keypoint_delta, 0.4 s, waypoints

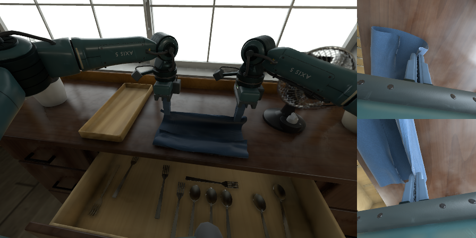R 194 317 406, 0 100 1, 16 -1 99, 2. L -39 317 443, 0 100 1, 15 -1 99, 2. Base. Camera 540, 0 63 78, 100 0 0

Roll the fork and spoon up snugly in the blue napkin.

R485489414500500492502501501 L487489411499500502498500493 B500500500
